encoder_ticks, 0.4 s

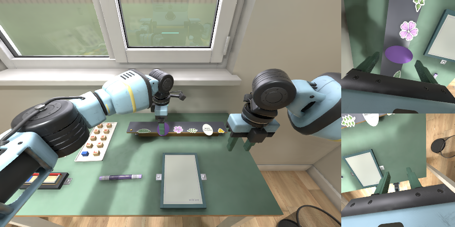R joints 118 49 -78 115 92 -100 66, 469 -219 155, 0 0 -100, 0 -100 0, 45. L joints 119 3 -87 50 85 -90 -43, 642 36 91, 1 1 -100, -100 0 -1, 97. Torso joints 329. Base. Camera 224 0 499, 77 0 -64, 0 -100 0
3396,2602,1164,3355,3090,912,2797,45,3401,2083,1055,2622,3018,1027,1564,97,329,0,0,2048

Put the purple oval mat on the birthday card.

3396,2603,1164,3355,3090,912,2797,45,3388,2097,1026,2658,3012,1067,1595,97,329,0,0,2048
